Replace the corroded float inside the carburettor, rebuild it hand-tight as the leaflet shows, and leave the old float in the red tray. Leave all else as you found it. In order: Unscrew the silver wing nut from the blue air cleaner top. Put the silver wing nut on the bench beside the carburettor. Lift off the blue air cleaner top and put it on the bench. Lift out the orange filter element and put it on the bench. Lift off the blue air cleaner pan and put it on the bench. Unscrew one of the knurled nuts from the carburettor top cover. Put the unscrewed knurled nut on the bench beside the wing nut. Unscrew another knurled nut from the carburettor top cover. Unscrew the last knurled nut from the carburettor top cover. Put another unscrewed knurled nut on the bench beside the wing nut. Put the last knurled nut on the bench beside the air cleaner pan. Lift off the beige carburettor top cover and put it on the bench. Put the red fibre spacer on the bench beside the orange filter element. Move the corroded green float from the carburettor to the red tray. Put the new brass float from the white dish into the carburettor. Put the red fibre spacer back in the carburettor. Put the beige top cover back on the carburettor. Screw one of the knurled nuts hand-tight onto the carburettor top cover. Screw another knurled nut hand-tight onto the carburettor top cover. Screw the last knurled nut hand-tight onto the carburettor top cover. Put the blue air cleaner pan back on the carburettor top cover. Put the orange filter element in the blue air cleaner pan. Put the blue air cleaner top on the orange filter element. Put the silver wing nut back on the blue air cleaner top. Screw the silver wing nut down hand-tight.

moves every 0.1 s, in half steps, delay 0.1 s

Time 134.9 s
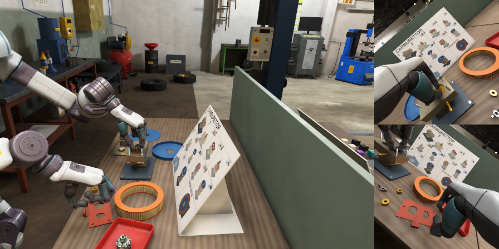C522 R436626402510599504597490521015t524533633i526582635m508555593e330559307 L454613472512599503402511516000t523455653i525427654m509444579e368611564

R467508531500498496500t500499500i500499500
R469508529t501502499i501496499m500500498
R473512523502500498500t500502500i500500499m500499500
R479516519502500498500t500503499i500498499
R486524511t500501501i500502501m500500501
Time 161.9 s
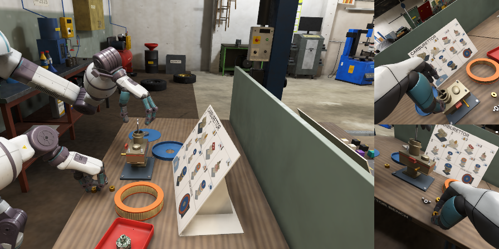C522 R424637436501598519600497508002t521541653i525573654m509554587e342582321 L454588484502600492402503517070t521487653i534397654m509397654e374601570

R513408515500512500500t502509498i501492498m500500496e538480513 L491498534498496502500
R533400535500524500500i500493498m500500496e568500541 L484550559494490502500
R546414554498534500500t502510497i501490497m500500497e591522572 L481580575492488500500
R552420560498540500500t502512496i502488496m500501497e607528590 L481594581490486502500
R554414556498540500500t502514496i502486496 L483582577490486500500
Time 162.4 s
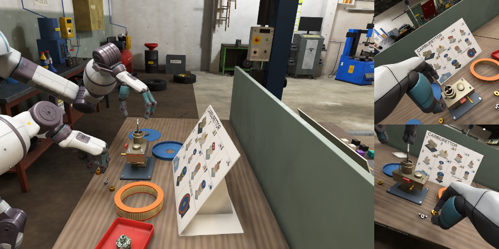C522 R429618442505598519600496493002t522541653i524574655m509554581e353581327 L451589493502599489401503512070t521487653i534397654m509397654e368603577

R552430554498542500500t502515496i502485495m500502499 L483588565492488502500
R552450556498542500500t502517495i502483494m500501499 L484592553494490500500
R552476558498542500500 L486604547494492500500
R550492556496540500500e572512607 L488608542496492500500
R544500550496538500500 L493588534496494500500
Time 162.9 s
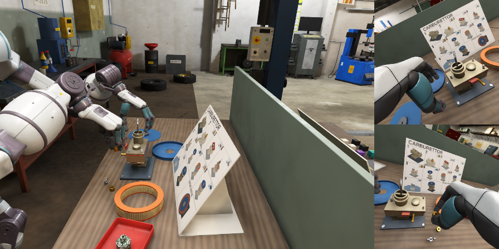C522 R442603455511598517591497458003t521541653i524573655m509556578e377586352 L448612509503598483400503502070t521487653i534397654m509397654e346614589

R536500539498532500500 L495554522498496500500
R521502523498520500500 L498524510498498500500
L498508500
hold
Rt502512496i502489496
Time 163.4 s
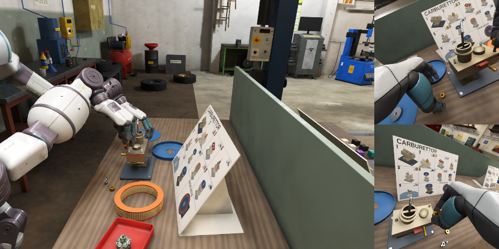C522 R450603463514598513580497440003t521541653i524573655m509556578e386588369 L447625514503598481400503498070t521487653i534397654m509397654e336618592

Rt502507498i501493498
hold
hold
hold
hold
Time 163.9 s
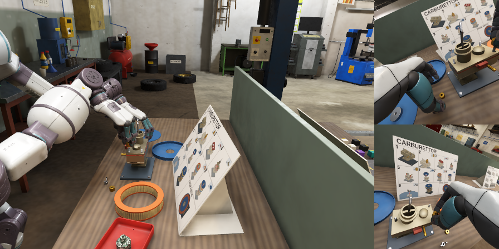C522 R450603463514598513580496440003t522541653i524574655m509556578e386588369 L446625514503598481400503498070t521487653i534397654m509397654e336618592

Lt500501500i500499500m500501500
Lt500506501i497492501m499513497
Lt500516501i493485501m498536477
Lt500522499i491479499m499543454
Lt500519498i492486499m501531451
Li495491498
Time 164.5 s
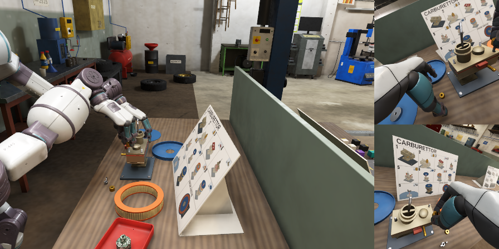C522 R450603463514598513580496440003t522541653i524574655m509556578e386588369 L446625514503598481400503498076t521503654i527380655m507434628e336618592

hold
Li499498499m501500493
hold
hold
Lm500500499
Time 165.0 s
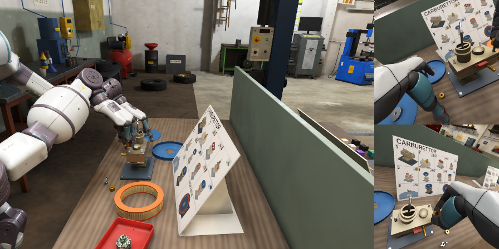C522 R450603463514598513580496440003t522541653i524574655m509556578e386588369 L446625514503598481400503498085t521514652i522371653m509446594e336618592

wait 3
R500500502498502496500 L502500502t500494502i499508502
R498502502494502492500 L502500502500498500500t500491502i499511502
R498502504492500488500 L502502502t500488501i500513501
R498502502494500490500 L502506500500498498500t500489500i500511500
R498504500496500494500 L502508500t500491499i500510500
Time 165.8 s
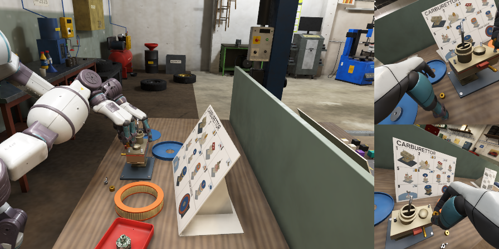C522 R450604463519598510579491439003t522541653i524574655m509556578e386588369 L447625514503598481400503497070t522504654i521383655m509446593e336618591

R500508500 L500508500t500491500i500510500
R500512500 L500508502t500491500i500510500
R500514500 L500510502t500490500i500510500
R500518500 L500512502t500490500i500510500
R500520500 L500510500t500490500i501511500
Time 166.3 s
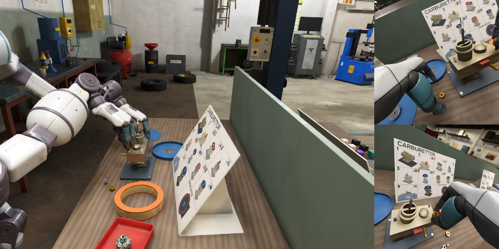C522 R450606463522597508579488439003t522541653i524574655m509556578e386589369 L447627514504598481400504497046t522489653i521399655m509446593e335618591

Re498500496 L502510500t500490500i501511500
R500504500 L502510500t500490500i501505500
Ri502490497 L500510500t500491500i500504500
L498510500t500498499i500505499m500500499
Rt501506498i501491497 L500508500t500501500i500501500m500499500
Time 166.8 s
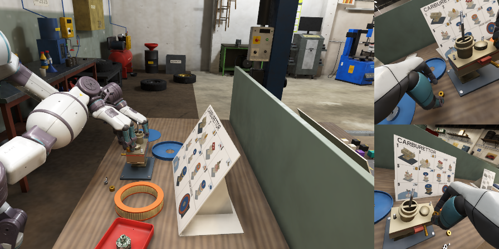C522 R450608463522597508579488439003t522541653i524575655m509556578e385589369 L447630514504598481400504497024t521473653i522412655m509446593e334619591

Rt501508498i501489497 L500508500t500499500i500500501m500499500
Rt501510498i502488496 L500508500t500496500i500502500m500500499
Rt501512497i502486495 L500508500t501488498i502511498m500500496
Rt502514496i503485494 L500506500t500498500i500500499m500500501
Rt502515495i503483494 L500504502i499496501m500500502
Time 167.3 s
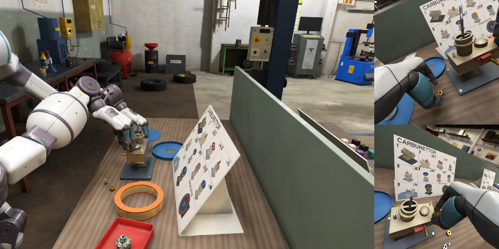C522 R450608463521597508579488439003t522541653i524574655m509556578e385589369 L447632514504598481400504497016t522468653i523418654m509445591e333620591

Rt502516495i503482494 L500504502i499494501
L500504502
Lt500501500
R500500500
hold
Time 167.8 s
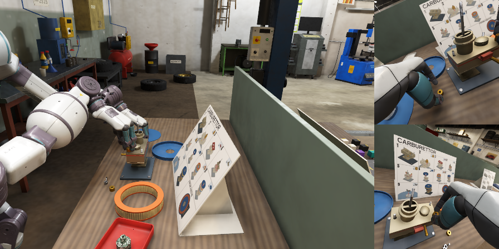C522 R450608463521597508579488439002t522542653i524574655m509556578e385589369 L447633515504598481400504497020t521470653i523414655m509445593e333620591

hold
Rt502510498i502487496
Rt501506499i501491497
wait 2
R500500494508498506500t501503499i501496499
R502498492514498513500t500501500i500500501
R503498516t500499500i500501500
R499500538504500504500 L500500498
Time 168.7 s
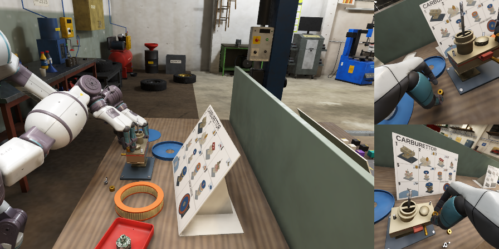C522 R450608463516598514580495440005t522539654i524575656m509556578e384590367 L447633515504598481400504497020t521470653i523414655m509445593e333620591

R471502515t500499499i500500499e500506506
R453502468t500498500i500498499e478502459
R478500437t500496500i500498498e470494441
R520500443i500491497e482490459
R556496492i500497499m500499502e512488506
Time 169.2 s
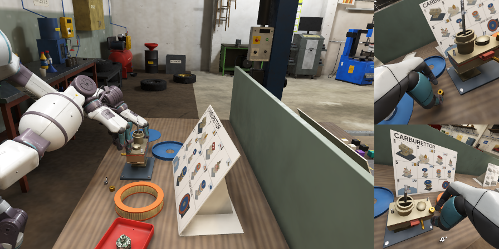C522 R446608459516598514580496440010t522537653i524579655m509556578e382591364 L447633514504598481400504497020t521470653i523414655m509445593e333620591

R554504544t500499500i500501501m500499507e530494547
R513504567m500498509
R472502555t510504500i500501500m500500506
R444502506t506505500m500500503
R444500460t501502500m500500503
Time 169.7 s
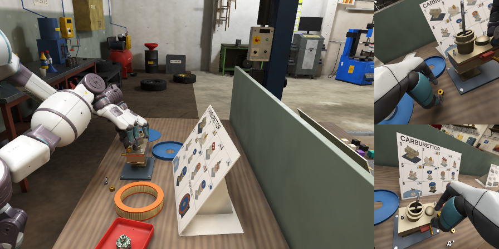C522 R450609468515598514580496440011t522536653i524580655m509554587e385590371 L447633515504598481400503497020t521470653i523414655m509445593e333620591

R485500433m500500504e472492441
R526500443t499500500i499489498e486482455
R558498492e514484505
R554502544i500499500m500500502e530496547
R511504566e528506557
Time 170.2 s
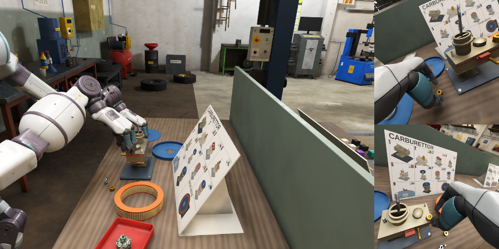C522 R452608459515598515580496440011t516535653i523579654m509554591e382589363 L447633514504598481400504497020t521470653i523414655m509445593e333620591

R470502557t511503500e514512541
R444502508t508505499e490514498
R446500460t502501500e472508457
R487500431t499500500e470494443
R526500441i499489498e484488457
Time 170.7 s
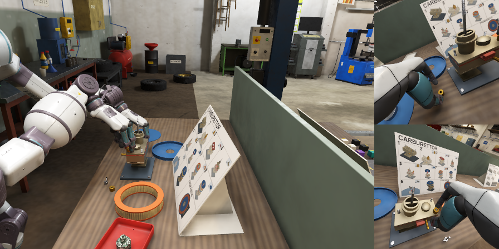C522 R445609463516598514580496440013t523536653i523586656m509554593e383591368 L448633515504598481400503497020t521470653i523414655m509445593e333620591

R556498492t499500500e512488506
R554502544i500499500e530496547
R511504566e528506557
R470504557t511503501i500501500e514514541
R444502508t508506500e490512498
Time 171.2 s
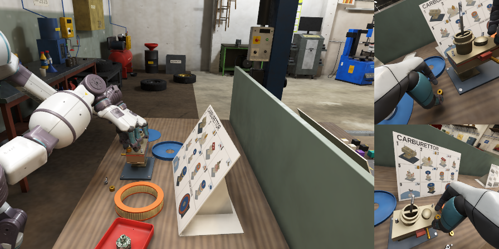C522 R452609466515598514580497440012t519534653i523579655m509554593e385590369 L447633515504598481400504497020t521470653i523414655m509445593e333620591

R446498460t502502500e472506457
R487500433t499500500e470494443
R526502443i500489498e484490459
R558498492e512488504
R554500544i500499500e530496545
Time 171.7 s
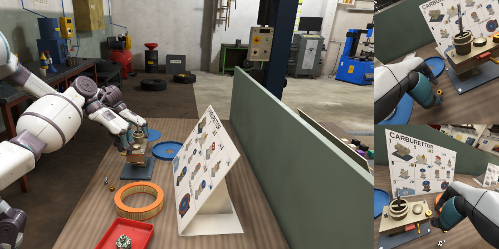C522 R449608457516598515580496440010t521536653i523580654m509554593e381590362 L447632514504598481400504497020t521470653i523414655m509445593e333620591

R511502566e528506557
R470504555t511504500e512514541
R444502506t508506499e490512498
R444500458t502502500e472506457
R485500433t499500500e470496443
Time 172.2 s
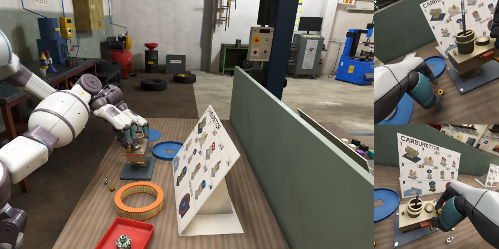C522 R447608466516598514580496440014t523536653i524588656m509554593e385591370 L447633515504598481400503497020t521470653i523414655m509445593e333620591

R526500443i499489498e484488459
R558498494i500497499e512488506
R556502544e530496547
R511504566i500501500e528506557
R470504555t512504501i500501501e512514541
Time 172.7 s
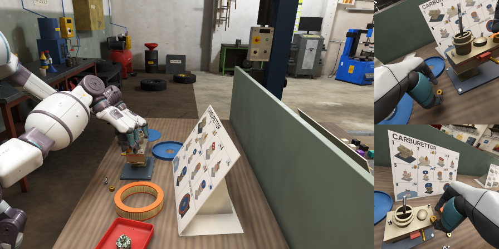C522 R453608462515598515580497440016t511530653i523579654m509554593e383589366 L447633514504598481400504497020t521470653i523414655m509445593e333620591

R444502508t509506500e490514498
R446500460t502502500e472506457
R485502433t499500500e472494443
R526500443i499489498e484488459
R558498492i500496499e512488506
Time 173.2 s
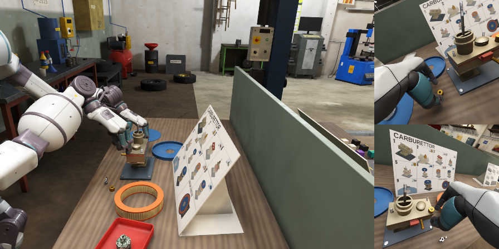C522 R446609459516598514580496440010t522537653i523581655m509554593e381591364 L447633514504598481400504497020t521470653i523414655m509445593e333620591

R556500544i500499500e530494547
R511504566i500501500e528506557
R470504557t512503501e514514543
R446502508t509506500e490514498
R446500460t502502500e472508457
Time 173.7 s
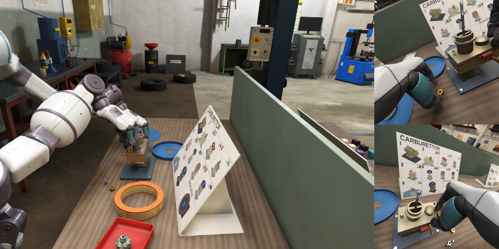C522 R449609468515598514580496440011t522535654i523580655m509554593e385590371 L447633515504598481400504497020t521470653i523414655m509445593e333620591

R485502433t499500499e470496443
R526502443t498500500i499489498e484488459
R558498492i500496499e512486506
R554500544i500499500e530494547
R511502566i500501500e528506557
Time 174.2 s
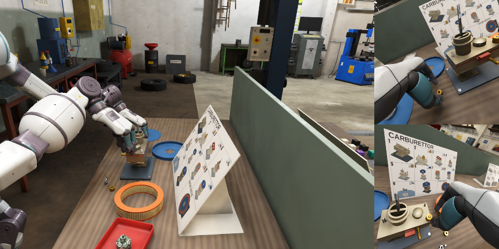C522 R452609459515598515580496440010t516536653i523579655m509554593e381589363 L447632514504598481400504497020t521470653i523414655m509445593e333620591

R470504557t512502500e514514541
R446504510t511506499e490514498
R446500460t502501500e472508457
R487500433e470494443
R526502443i499489498e484488459
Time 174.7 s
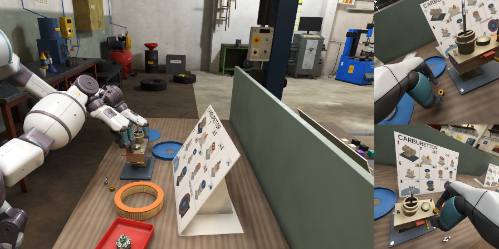C522 R445609463516598514580496440013t523536653i523586656m509554593e383591367 L448633515504598481400504497020t521470653i523414655m509445593e333620591

R556498496t499500500i500496500e512488508
R550502546i500499500e530496547
R516502557i500501500
R487504534t510504500
R478502501t506506499
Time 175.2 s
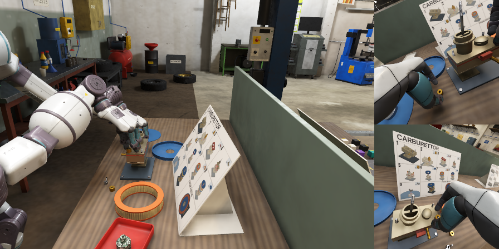C522 R453609465515598514580497440012t519534654i523579655m509554593e384590369 L447633515504598481400504497020t521470653i523414655m509445593e333620591

R483498483t501502500
R493498484
Rt499499500
hold
hold
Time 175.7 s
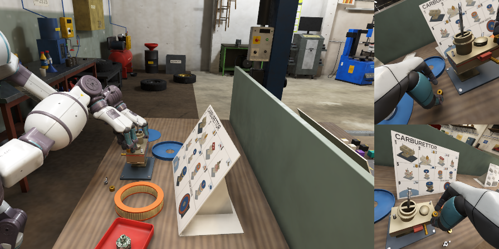C522 R450609463516598515580496440010t522536653i523580655m509554593e383591367 L447633514504598481400504497020t521470653i523414655m509445593e333620591

hold
hold
hold
hold
R501500520
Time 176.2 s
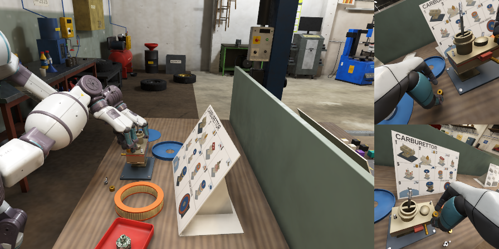C522 R450609463516598514580496440010t522536653i523580655m509554593e383591367 L447633514504598481400504497020t521470653i523414655m509445593e333620591

R495500532500500502500
R470500507e498504500
R453500462i500499500e476502457
R480502437e470494441
R526500445i500490498e484488457
